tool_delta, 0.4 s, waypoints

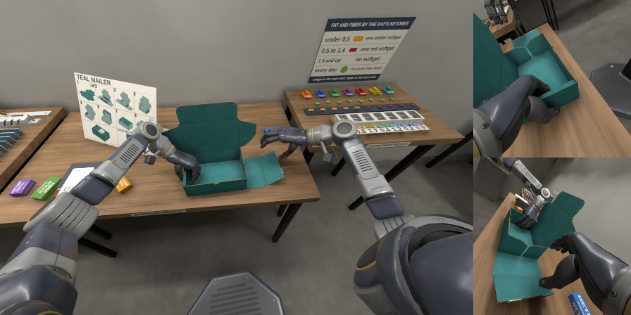R 138 500 449, -47 87 13, -84 -49 25, 75, tips 15 3 125, 21 91 126, 4 95 125, -12 95 121, -28 97 106. L -191 602 379, -2 96 -27, -99 -6 -13, 6, tips 16 -35 124, 21 -54 124, 4 -56 124, -12 -66 119, -27 -63 109. Base. Head -9 50. Camera 622, 0 77 64, 100 0 0

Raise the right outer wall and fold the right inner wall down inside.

R488455542491497505486t500508500i500494500m500491500r500490500l500491503 L500500507499503500495t502484494i499507497m500499500r500496502l500500500 B500500500
